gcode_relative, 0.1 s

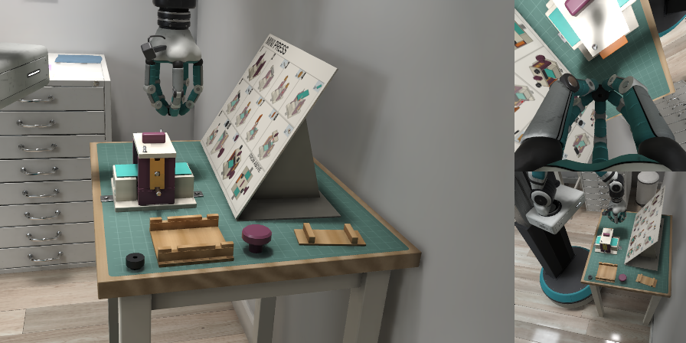R 415 172 143, 0 1 -100, -35 94 1, 20, tips 0 -18 146, 17 -5 148, 11 15 147, -10 14 146, -17 -5 147. Base. Camera 593 -854 411, -1 94 -35, 100 3 7

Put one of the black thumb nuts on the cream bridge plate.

G91 G1 X-1.1 Y-8.9 Z1.9 A0.0 B0.0 C5.4 S5.2
